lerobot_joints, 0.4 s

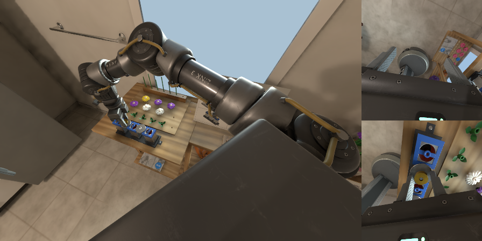R joints 100 -10 -126 62 -60 26 -77, 593 -1 120, 0 0 -100, 89 -46 0, 37. L joints 120 55 -129 106 -73 12 -1, 481 441 201, 0 0 -100, 68 -74 0, 110. Torso joints 807. Base. Head -34 54. Camera 111 -40 643, 49 -33 -81, -56 -83 0
{"right_j1.pos": 100.1, "right_j2.pos": -10.1, "right_j3.pos": -125.8, "right_j4.pos": 62.0, "right_j5.pos": -60.2, "right_j6.pos": 26.0, "right_j7.pos": -77.1, "right_grip.pos": 34, "left_j1.pos": 120.5, "left_j2.pos": 55.5, "left_j3.pos": -128.7, "left_j4.pos": 105.8, "left_j5.pos": -73.2, "left_j6.pos": 12.4, "left_j7.pos": -1.1, "left_grip.pos": 100, "t1.pos": 806.7, "forward.pos": 0.0, "left.pos": 0.0, "turn_left.pos": 0.0, "pan.pos": -33.7, "tilt.pos": 53.8}

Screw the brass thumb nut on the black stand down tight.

{"right_j1.pos": 100.4, "right_j2.pos": -10.3, "right_j3.pos": -126.6, "right_j4.pos": 62.3, "right_j5.pos": -59.2, "right_j6.pos": 26.2, "right_j7.pos": -129.4, "right_grip.pos": 34, "left_j1.pos": 120.4, "left_j2.pos": 55.5, "left_j3.pos": -128.7, "left_j4.pos": 105.8, "left_j5.pos": -73.1, "left_j6.pos": 12.4, "left_j7.pos": -1.1, "left_grip.pos": 100, "t1.pos": 807.4, "forward.pos": 0.0, "left.pos": 0.0, "turn_left.pos": 0.0, "pan.pos": -33.7, "tilt.pos": 53.8}
